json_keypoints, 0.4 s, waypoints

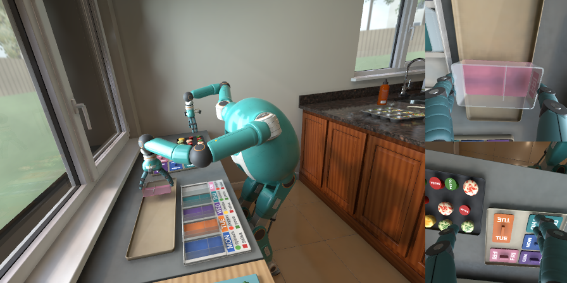R 248 -478 185, 0 0 -100, 0 100 0, 126, tips 0 -75 146, 12 74 147, -12 74 147. L 583 30 76, -1 -1 -100, 97 -22 -1, 126, tips 0 77 144, 12 -75 146, -12 -75 146. Base. Camera 582 982 604, -29 -89 -34, -93 34 -9
{"right": {"points": [248.0, -478.1, 305.0, 248.3, -551.1, 185.0, 248.2, -405.0, 185.1], "thumb": [0.0, -74.9, 145.6], "index": [11.5, 73.7, 146.7], "middle": [-11.5, 73.6, 146.7]}, "left": {"points": [584.4, 31.4, 196.0, 654.3, 13.5, 75.4, 511.8, 46.0, 76.6], "thumb": [0.0, 77.2, 144.4], "index": [11.5, -75.3, 146.3], "middle": [-11.5, -75.1, 146.4]}, "base": [0.0, 0.0, 0.000]}

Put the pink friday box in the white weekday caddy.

{"right": {"points": [247.9, -478.2, 304.9, 248.2, -551.1, 184.9, 248.2, -405.0, 184.9]}, "left": {"points": [558.7, 34.5, 222.9, 613.3, -8.9, 102.6, 502.1, 76.5, 103.1], "thumb": [0.0, 66.7, 148.5], "index": [11.5, -66.9, 149.5], "middle": [-11.5, -68.1, 148.4]}}
